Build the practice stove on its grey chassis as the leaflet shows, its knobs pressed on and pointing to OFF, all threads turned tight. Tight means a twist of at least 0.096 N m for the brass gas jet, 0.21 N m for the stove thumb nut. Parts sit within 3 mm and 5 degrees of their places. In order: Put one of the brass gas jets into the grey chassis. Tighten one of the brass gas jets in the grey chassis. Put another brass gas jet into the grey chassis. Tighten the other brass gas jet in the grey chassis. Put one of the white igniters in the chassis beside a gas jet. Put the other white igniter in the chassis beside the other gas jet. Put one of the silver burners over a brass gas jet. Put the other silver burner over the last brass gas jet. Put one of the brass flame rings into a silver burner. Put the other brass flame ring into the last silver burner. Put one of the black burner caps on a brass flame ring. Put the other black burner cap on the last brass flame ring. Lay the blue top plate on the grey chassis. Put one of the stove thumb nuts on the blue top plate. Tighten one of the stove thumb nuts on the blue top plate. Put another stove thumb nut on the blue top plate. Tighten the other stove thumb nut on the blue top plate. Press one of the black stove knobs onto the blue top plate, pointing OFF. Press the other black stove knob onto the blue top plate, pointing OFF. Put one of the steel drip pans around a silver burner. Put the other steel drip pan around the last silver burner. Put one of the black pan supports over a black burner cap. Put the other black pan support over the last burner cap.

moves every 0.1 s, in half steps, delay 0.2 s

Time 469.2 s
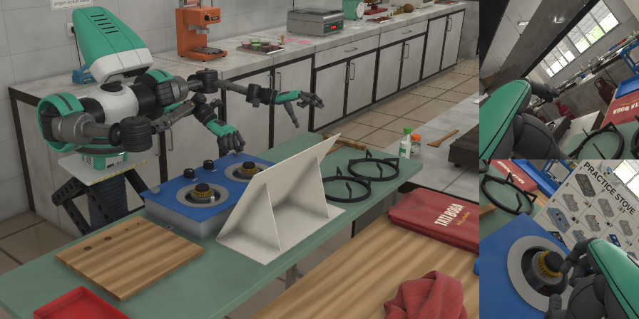C524 R494691689519597486579476444018t517524607i517570608m506544574r490540566l478539559e422651635 L563667722568571482431571517096t515512623i524394624m506394626r490460568l479463566e465657806

R480492443498504494500 L517522467495498528500t500487501i500511501m500511500
R471490414495508494500 L521528456493498535500t500487501i500512500m500512500
R465488401495508494500e458490423 L521528453494498536500i500511500m500512500
R463486398495508494500e449486422 L522528455493498538500i500511500m500512500
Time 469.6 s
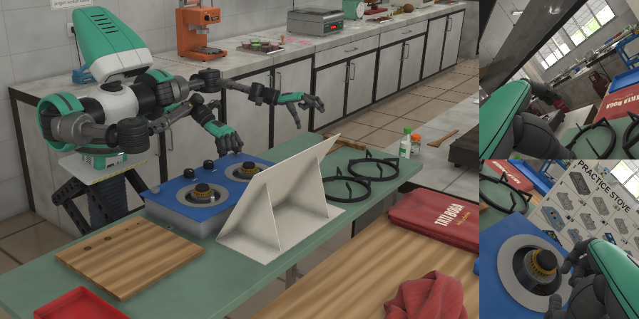C524 R492690683521597485578474443018t517524607i517570608m506544574r490540566l478539559e420651630 L565669719561577481424563515088t515506624i524403626m506402625r490460566l478461560e469655803

R460486397495510494500e444488425 L521528456491498536500t500497498i500511500m500512500
R458486399495510494500e439490431 L522526458491498536500t500492499i500511500m500512500
R456488399493510495500e434494432 L522530458491498536500t500490500i500512500m500512500
R456486399492510494500e428492438 L523528456491498536500t500488500i500505500m500505500
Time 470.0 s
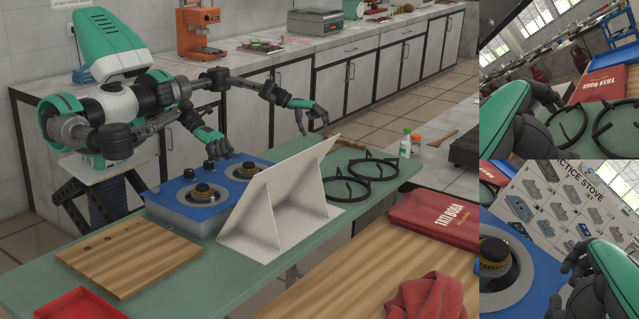C524 R485687662525595480573468440018t517524607i517570608m506544574r490540566l478539559e409649614 L569676709538589477410542511063t515496625i524418626m506417625r490460566l478461560e479651794

R456488399492510494500e424494441 L523532456491498536500t500489500i500504500m500504500
R454486400494508492500e416492448 L523528456489498536500t500499500i500503500
R453488401493508495500e412496452 L522532458489498536500t501492498i499508498m500507498r500500498l501500498
R451486402493510495500e410496459 L522530458489498536500t500497500i500501500m500501500r501500500l501500500
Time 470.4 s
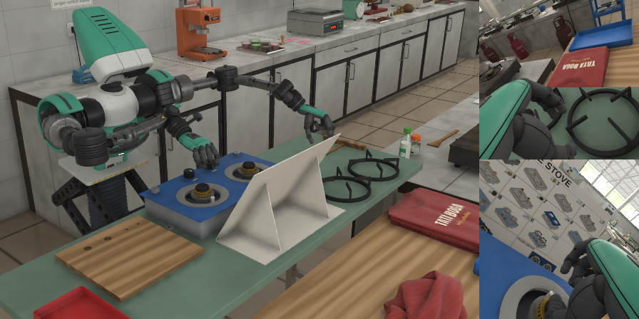C524 R477685643528593474568462437018t517524607i517570608m506544574r490540566l478539559e394648600 L572682701517595473402520508042t515484624i524427626m506427625r490460566l478461560e488647783

R448488402493510495500e408502466 L522532461489498536500t500493499i500502499m500503499r501500500
R448488402492510494500e402500471 L523532459487498534500t501486497i500505499m500505498r500500498l500499498
R447486404492510494500e401500479 L525530458489496533500t500500501i500497500m500498500r499500500l500500501
R445484405492510494500e399502486 L522528461489496530500l500500501
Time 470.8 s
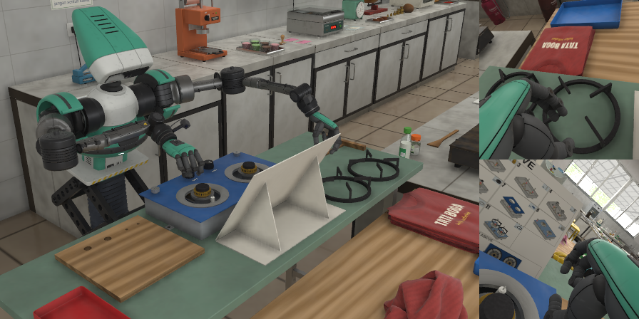C524 R465681619530590468561456434018t517524607i517570608m506544574r490540566l478539559e374647591 L576690691488593465401490506030t515477624i524432625m506431625r491460566l479461559e494646768

R444488406493510495500e400506493 L517528467489498528500i500495501m500495502r500500502
R444486406493510495500e398506500 L511516482493498516500t500503500
R441486406492508494500e398506510
R438486409492508494500 L501498504
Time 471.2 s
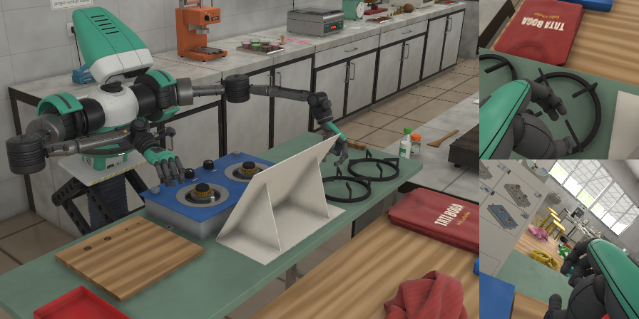C524 R455679601532587461555450433018t517524607i517570608m506544574r490540566l478539559e353648588 L579696683470586458405470506030t515475625i524430625m506430625r490460566l479461559e498649748

R439486410492510494500
R439486410493510495500
R438488408493510495500
R436486410490510495500
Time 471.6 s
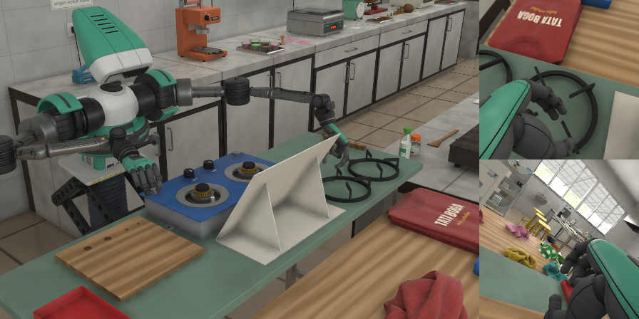C524 R441676579533583454548444432018t517524607i517570608m506544574r490540566l478539559e332650591 L580697681466583456406465506033t515477624i523429625m506429625r490460566l479461560e498650745

R433486412490508495500
R432486414492508494500
R432488414493510495500
R432488414492510497500
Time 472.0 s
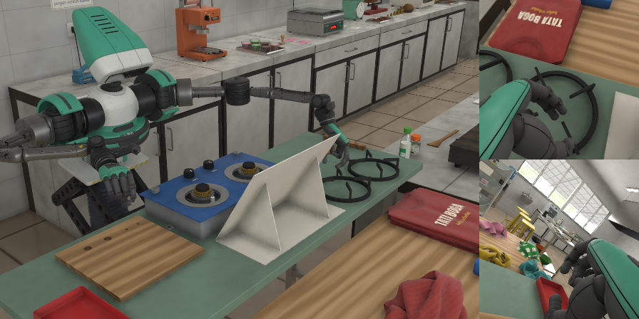C524 R430673562532579448542439433018t517524607i517570608m506544574r490540566l478539559e316652597 L580697681466583456406466506033t515477624i523429625m506429625r490460566l479461560e498650745

R431486417490510495500
R431486419490508495500e465508527
R435488427492508497500e471508522
R447492440495506497500e480506517
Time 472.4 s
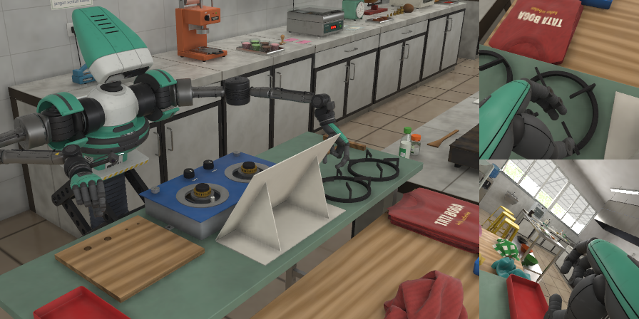C524 R416671544531575442535434434018t517524607i517570608m506544574r490540566l478539559e306653604 L580697681467583456406466506033t515477624i523429625m506429625r490460566l479461560e498650745

R461490457495506497500e488502510
R479496478
R494498492
hold
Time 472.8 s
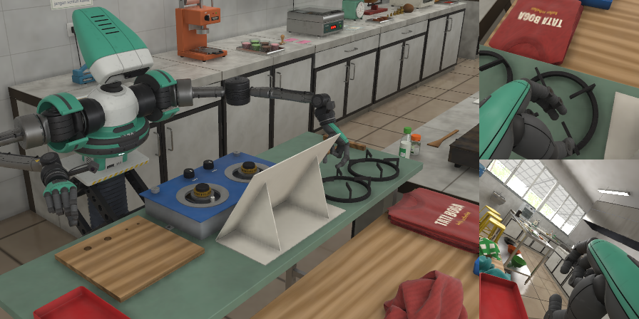C524 R402668528530571436530430436018t517524607i517570608m506544574r490540566l478539559e302654609 L580697681467583456406466506033t515477624i523429625m506429625r490460566l479461560e498650745

hold
B500501500
B500506500
B500515500
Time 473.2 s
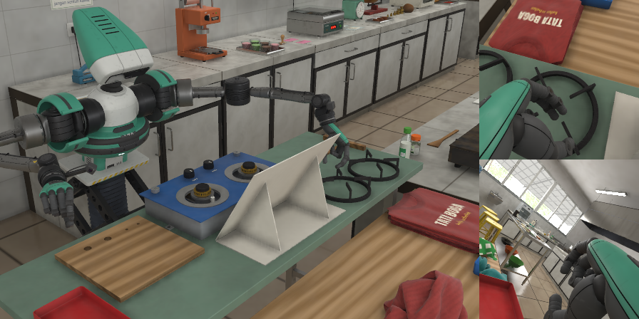C524 R402668527530571436529429436018t517524607i517570608m506544574r490540566l478539559e302654609 L580697681467583456406466506033t515477624i523429625m506429625r490460566l479461560e498650745

B500527500
B501538500
B501547500
B501553500
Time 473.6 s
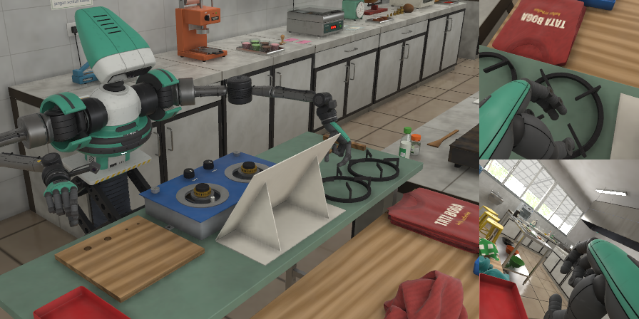C524 R405668531530571436529429435018t517524607i517570608m506544574r490540566l478539559e305654613 L583696685467584457406466506033t515477624i523429625m506429625r490460566l479461560e502650750

B501558499
B502562499
B502563499
B501562500
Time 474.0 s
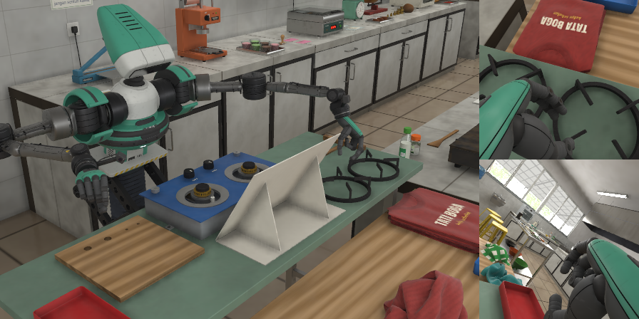C524 R420668548530571436529429436018t517524607i517570608m506544574r490540566l478539559e320654629 L598697702467584456406466506033t515477624i523429625m506429625r490460566l479461560e516650766

B501558500
B501553500
B501545500
B501537500
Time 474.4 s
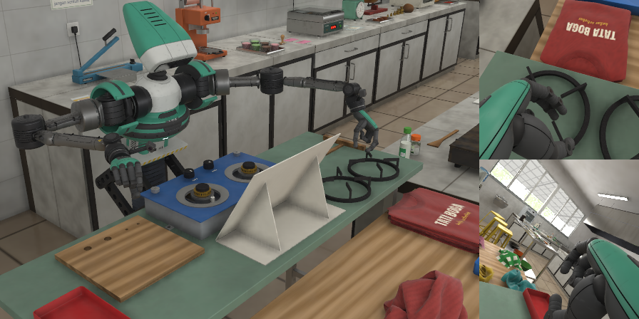C524 R435668565530571436529429436018t517524607i517570608m506544574r490540566l478539559e337654649 L614697719466583456406466506033t515477624i523429625m506429625r490460566l479461560e534650785

B501527500
B500516500
hold
hold
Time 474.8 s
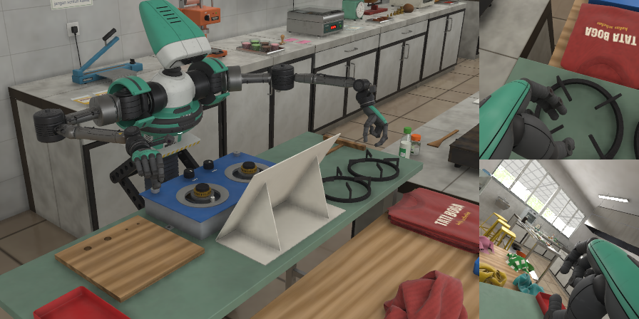C524 R448667580529571435529429436018t517524607i517570608m506544574r490540566l478539559e348654661 L627697733466583456406465506033t515477624i523429625m506429625r490460566l479461560e545650797

hold
hold
hold
hold
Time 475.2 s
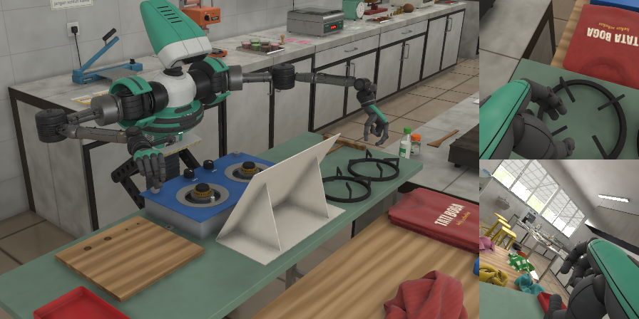C524 R448668580530571436529429436018t517524607i517570608m506544574r490540566l478539559e349654662 L627697734467584456406466506033t515477624i523429625m506429625r490460566l479461560e545650798

hold
hold
hold
hold
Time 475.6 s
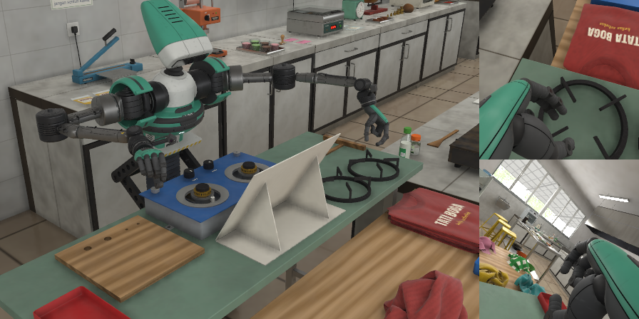C524 R449668581530571436529429436018t517524607i517570608m506544574r490540566l478539559e349654662 L628697734466583456406466506033t515477624i523429625m506429625r490460566l479461560e545650798

L502510506
L503520510
L503524510
L501520504
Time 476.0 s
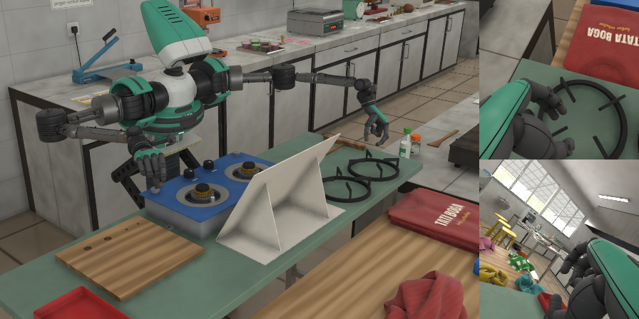C524 R448668580530571436529429436018t517524607i517570608m506544574r490540566l478539559e349654662 L627697734466583456406466506033t515477624i523429625m506429625r490460566l479461560e545650798

L498512501
hold
L500500500
hold
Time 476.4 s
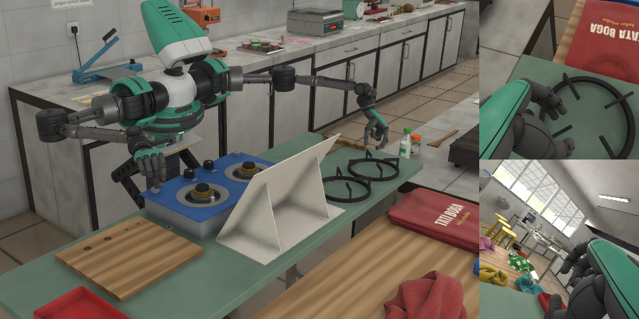C524 R448668580530571436529429436018t517524607i517570608m506544574r490540566l478539559e349654662 L628702736466583456406466506033t515477624i523429625m506429625r490460566l479461560e545652799

L500500500
L500502500
L493520495
L489540491
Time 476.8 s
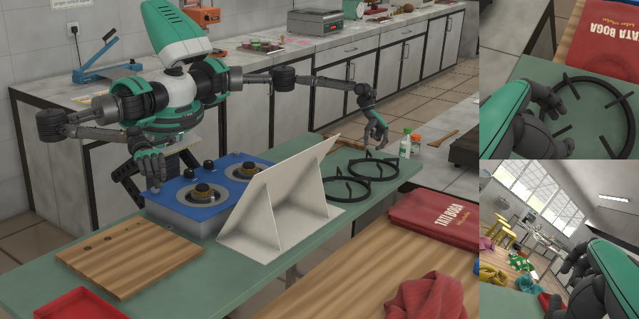C524 R448668580530571436529429436018t517524607i517570608m506544574r490540566l478539559e349654662 L628702736466583456406466506033t515477624i523429625m506429625r490460566l479461560e545652799

L492544491
L496538495
L499532498502500499500
L500528500
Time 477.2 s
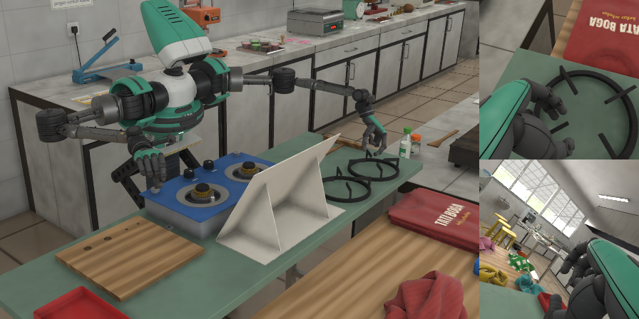C524 R448668580530571436529429436018t517524607i517570608m506544574r490540566l478539559e349654662 L626708734466583456406466506033t515477624i523429625m506429625r490460566l479461560e545655800

L500516500
hold
hold
hold
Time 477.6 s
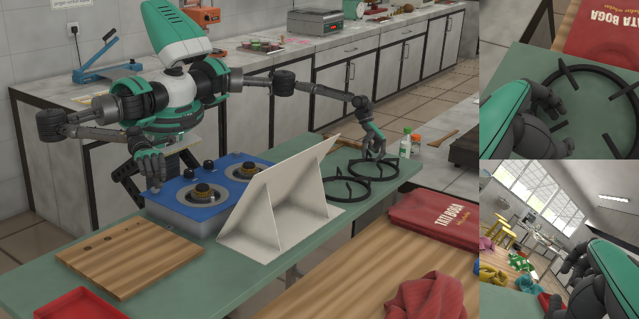C524 R448668580530571436529429436018t517524607i517570608m506544574r490540566l478539559e349654662 L626714734467584457406466506033t515477624i523429625m506429625r490460566l479461560e545657799

Lt500495500i500505500m500505500
hold
L500500500t500495500i500505500m500505500
Lt500496500i500505500m500505500
Lt500496500i500505500m500505500
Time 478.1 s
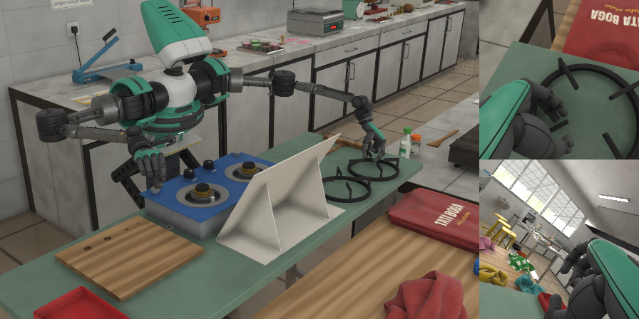C524 R448668580530571436529429436018t517524607i517570608m506544574r490540566l478539559e349654662 L626714734467584457406466506024t515473624i523434625m506433625r490460566l479461560e545657799

Lt500496500i500505500m500506500
Lt500496500i500505500m500506500
Lt500496500i500505500m500506500
Lt500496500i500505500m500506500
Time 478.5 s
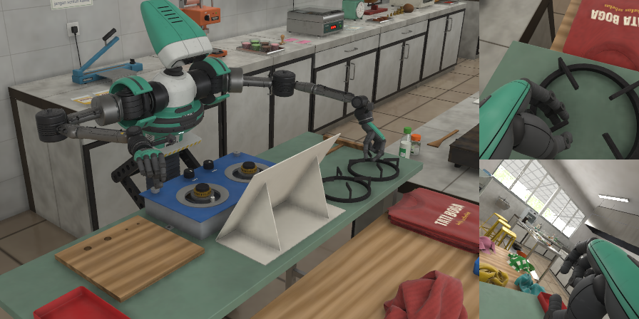C524 R448668580530571436529429436018t517524607i517570608m506544574r490540566l478539559e349654662 L626715734467584457406466506013t515468624i524440625m506440626r490460566l479461560e545657799

Lt500496500i500505500m500506500
Lt499496500i500506500m500505500
Lt499496500i500501499
Lt500496500
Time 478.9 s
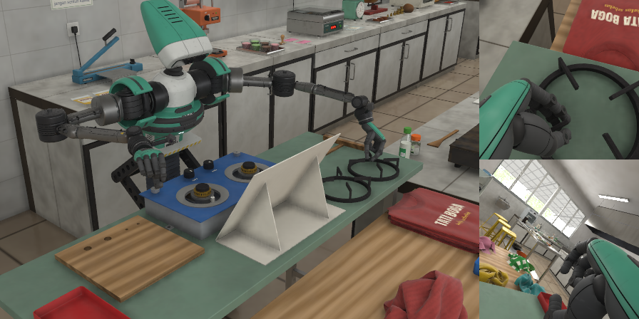C524 R448668580530571436529429436018t517524607i517570608m506544574r490540566l478539559e349654662 L626715734467584457406466506002t516463624i524445626m506448626r490460566l479461560e545657799

Lt501493498i499506498m500504498r500500499
Lt503479491i497514496m499511494r500500497l500500498
Lt505468482i495521491m498516489l501500497
Lt505465480i494523489m497516489r500500497
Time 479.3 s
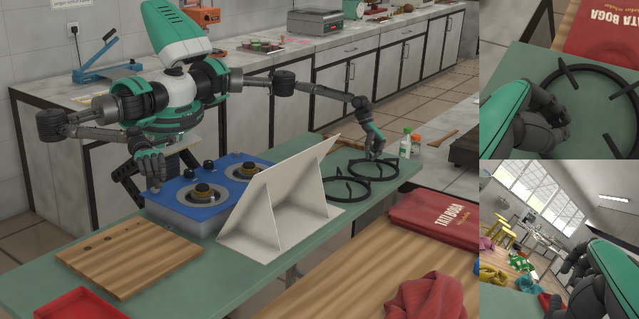C524 R448668580530571436529429436018t517524607i517570608m506544574r490540566l478539559e349654662 L626715734467584457406466506000t515461625i524445626m506450626r490460566l479461560e545657799

Lt503467481i494523489m497516490r500500497l501499497
Lt502470482i494524488m499509495r500500497
Lt502471483m499506496l500500498
Lm499506496r500499497l500500498
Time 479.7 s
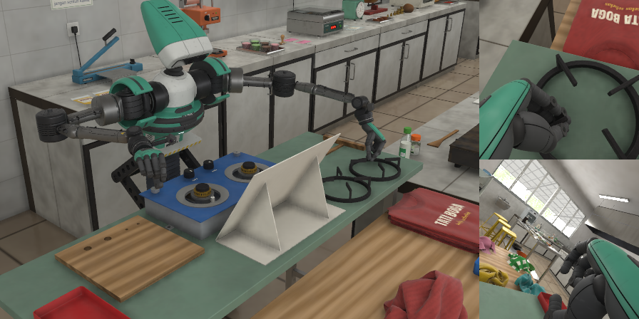C524 R449668580530571436529429436018t517524607i517570608m506544574r490540566l478539559e349654662 L626715734467584457406466506000t517454622i523447626m505461619r490460562l479461556e545657799

Ll500500498
L500488500
L498476501t501471483i492524488r500499498l500499498
L498466501
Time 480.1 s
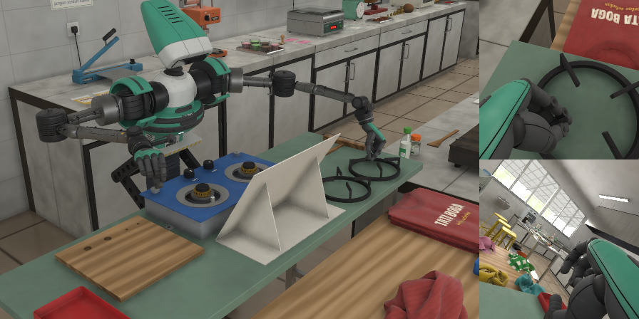C524 R449668580530571436529429436018t517524607i517570608m506544574r490540566l478539559e349654662 L626715734467584457406466506000t517454622i525447626m505461619r490458558l479460553e545657799

L498462501
L500460500497500500500
L500462500
L500472503
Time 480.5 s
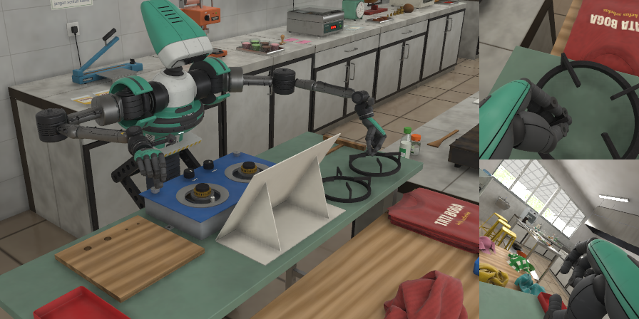C524 R449668580530571436529429436018t517524607i517570608m506544574r490540566l478539559e349654662 L626709734467584457406466506000t517454622i525447626m505462619r490457556l478459551e545655800

L498484501
hold
hold
hold
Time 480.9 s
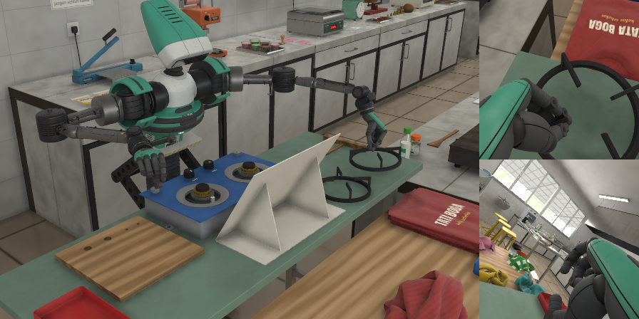C524 R448668580530571436529429436018t517524607i517570608m506544574r490540566l478539559e349654662 L626705734467584457406466506000t517454622i525447626m505462619r490457556l478459551e545653800

L498496501497500500500t500471484i492525487l500499500
L498492501
L490468498e499480514
L476442494
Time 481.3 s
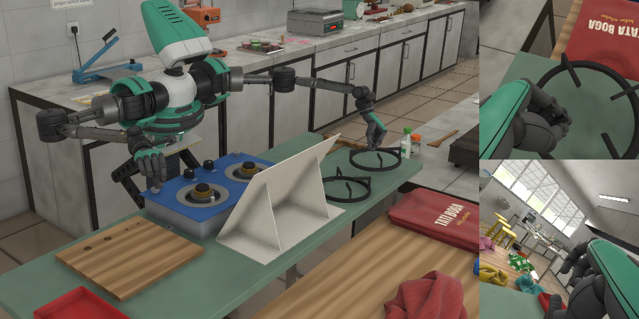C524 R449668580530571436529429436018t517524607i517570608m506544574r490540566l478539559e349654662 L626705734467584457406466506000t517454622i525448626m505462619r490457556l478459551e545653800

L449430483497498500500
L424436476498498501500
L407446469
L400458467497500503500
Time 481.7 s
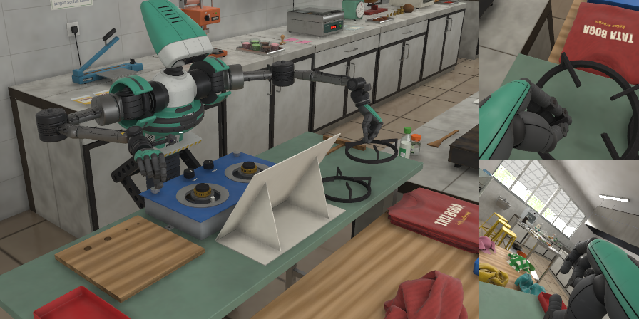C524 R449668580530571436529429436018t517524607i517570608m506544574r490540566l478539559e349654662 L619694731467584456406466505000t517455622i524448626m505462619r490457556l478458551e545648806

L396468465497498503500t499472484m499505497
L395474463e490486532
L394480462e493488522
L394484462497500503500e495490515
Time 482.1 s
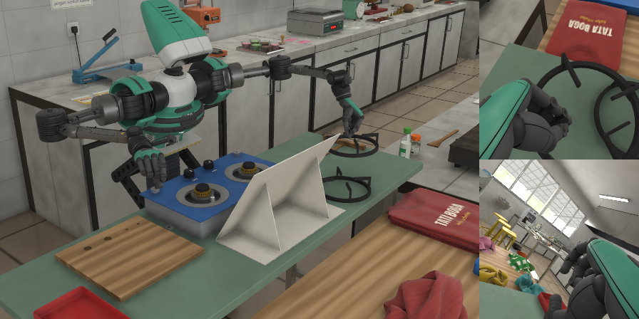C524 R449668580530571436529429436018t517524607i517570608m506544574r490540566l478539559e349654662 L598687724467583455406465504000t517455622i524448626m505462619r490457556l478458551e542645818

L395488463e497492508
L395486463497500503500
L395486463
L395488463498498501500
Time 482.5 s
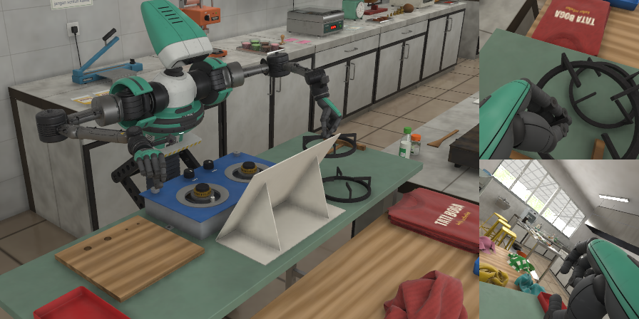C524 R448668580530571436529429436018t517524607i517570608m506544574r490540566l478539559e349654662 L579684718467582454407464504000t517455622i524448626m505462619r490457556l478458551e541643822

L394488462
L394490462498498501500e505482472
L395488463497500503500t498473485i492525487r499500500e505478466
L395488463497500503500e506478458
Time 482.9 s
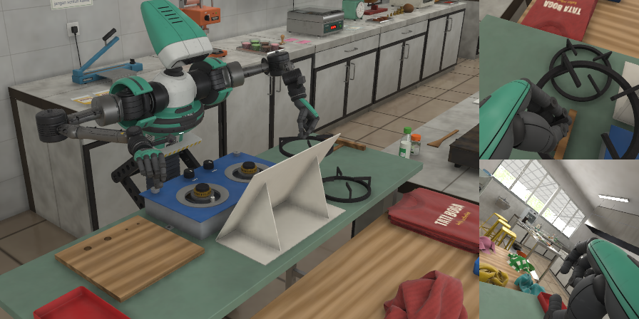C524 R448668580530571436529429436018t517524607i517570608m506544574r490540566l478539559e349654662 L554682709467582453407464503000t517455622i524448626m505462619r490457556l478458551e541641819

L395492463e505480451
L395490463498498501500e503476442
L395494463e501476433
L396502465497500503500e498482430
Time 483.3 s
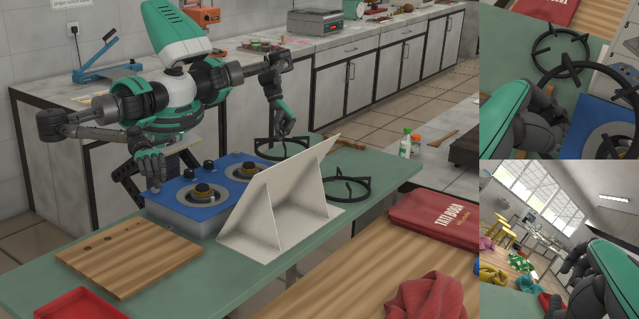C524 R448668580530571436529429436018t517524607i517570608m506544574r490540566l478539559e349654662 L532681701466581453407463502000t516455622i525448626m505462619r490457556l478458551e543637810

L407518469497500503500e495488430
L424532473e496496437
L453538485e498504457
L479536494e500510482
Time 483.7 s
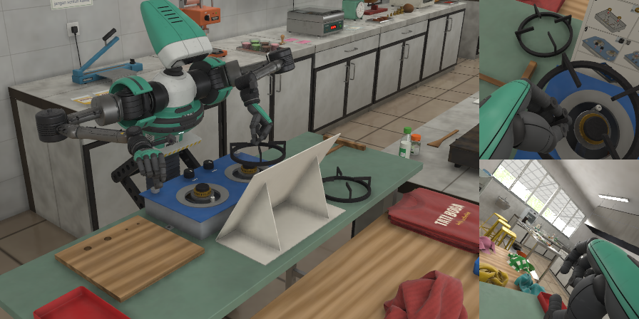C524 R448668580530571436529429436018t517524607i517570608m506544574r490540566l478539559e349654662 L513682695466581452408462501000t516455622i525448626m505462619r490457556l478458551e543632796

L497522500
L501506502t497473485i492526486
hold
hold
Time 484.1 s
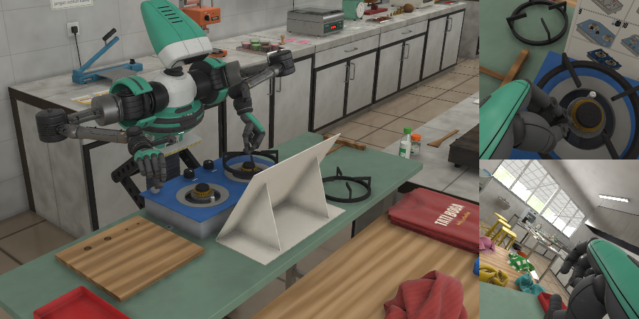C524 R449668580530571436529429436018t517524607i517570608m506544574r490540566l478539559e349654662 L507690692465581452408461501000t516455622i525448626m505462619r490457556l478458551e542634789

L495506497
L491516492500498500500
L491522492t497474486i492526486
L496518495
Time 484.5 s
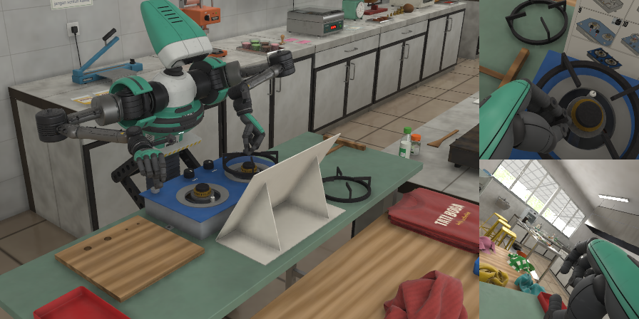C524 R448668580530571436529429436018t517524607i517570608m506544574r490540566l478539559e349654662 L506691692465581452408461501000t516454622i524448626m505462619r490457556l478458551e542634789

L497508500
hold
hold
hold
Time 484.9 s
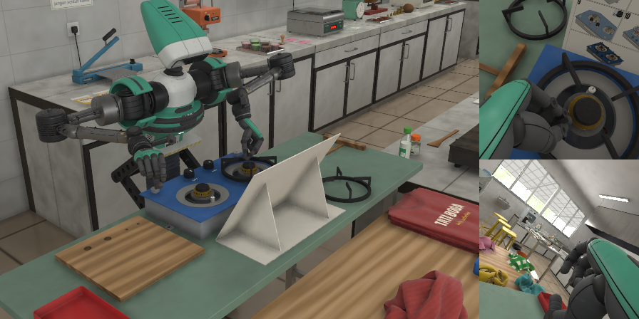C524 R448668580530571436529429436018t517524607i517570608m506544574r490540566l478539559e349654662 L505695691465581452408461500000t516455622i524449626m505462619r490457556l478458551e542636786

L500500500
L501504502498500501500t496474486
L501504502
hold
L500500500
